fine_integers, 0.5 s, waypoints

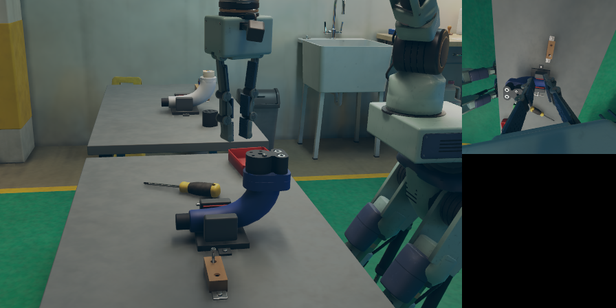R 521 325 250, 0 -2 -100, 92 40 -1, 24. Base. Camera 662 1175 476, -15 -94 -30, -99 15 2
52071,32491,24960,17167,26240,-240,2417,0,0,0

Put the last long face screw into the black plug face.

55912,36694,17391,1313,31358,-51,2417,17,-1,0
